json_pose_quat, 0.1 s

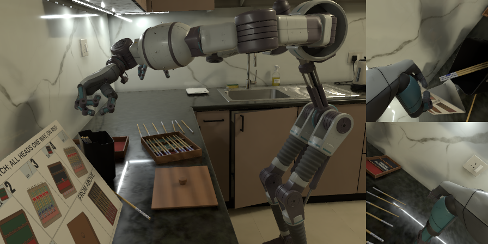R 676 -332 1067, 0 0 -100, 100 0 0, 119, tips 21 -14 152, 30 130 154, 6 130 154. L 919 422 1058, -7 69 -72, -98 -17 -6, 2, tips 24 -42 133, 27 -74 135, 9 -54 93. Base. Camera 814 1361 1284, -16 -95 -28, -98 18 -4
{"right": {"position": [0.676, -0.332, 1.067], "rotation": [0.001, 0.707, 0.707, -0.001], "gripper": 0.119, "thumb": [0.021, -0.014, 0.152], "index": [0.030, 0.130, 0.154], "middle": [0.006, 0.130, 0.154]}, "left": {"position": [0.919, 0.422, 1.058], "rotation": [0.264, -0.715, 0.589, 0.268], "gripper": 0.002, "thumb": [0.024, -0.042, 0.133], "index": [0.027, -0.074, 0.135], "middle": [0.009, -0.054, 0.093]}, "base": [0.000, 0.000, 0.000]}

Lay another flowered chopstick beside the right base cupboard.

{"right": {"position": [0.676, -0.332, 1.066], "middle": [0.006, 0.130, 0.155]}, "left": {"position": [0.922, 0.415, 1.052], "rotation": [0.254, -0.719, 0.586, 0.274], "index": [0.026, -0.074, 0.135]}}
